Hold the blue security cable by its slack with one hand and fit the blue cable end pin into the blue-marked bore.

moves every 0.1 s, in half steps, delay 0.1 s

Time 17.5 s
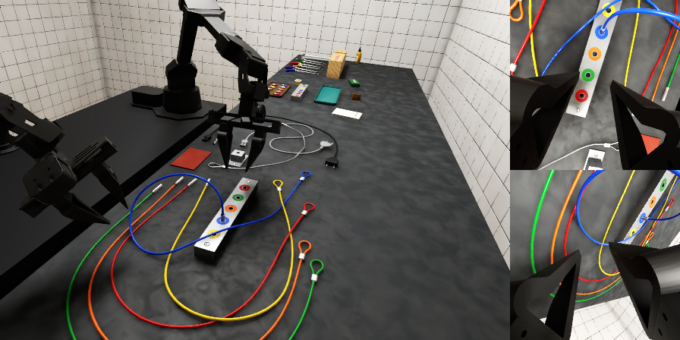C530 R445583360557581514569444545036 L493583397492591459404504528040

hold
hold
R499486503
hold
hold
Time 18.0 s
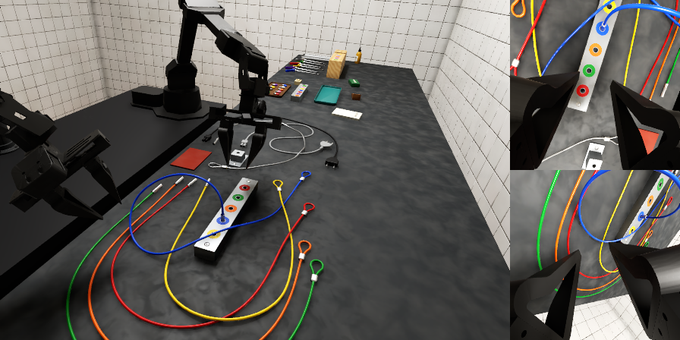C530 R444582360557581513570444544036 L494583397492591460404504528040

hold
hold
hold
hold
hold
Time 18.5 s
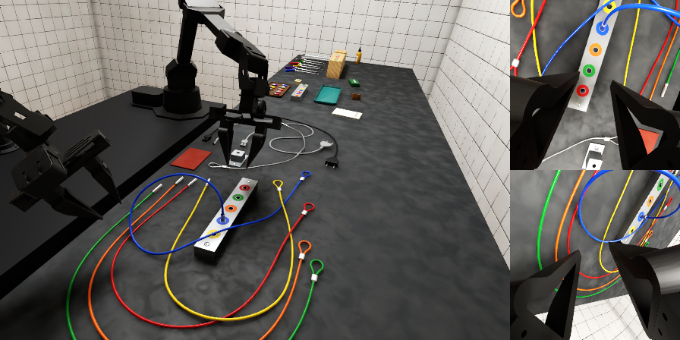C530 R444582360557581513570444544036 L494583397492591460404504528040

done
